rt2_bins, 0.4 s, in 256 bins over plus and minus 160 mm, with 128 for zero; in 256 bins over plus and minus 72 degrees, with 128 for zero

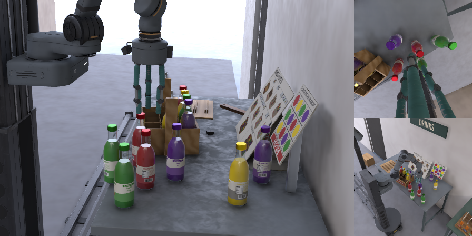R 443 -224 237, -1 1 -100, 20 -98 -1, 50. Base. Camera 660 -1590 660, -9 95 -31, 99 11 3

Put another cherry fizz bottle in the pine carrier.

0 124 101 110 128 128 128 156 128 128 128
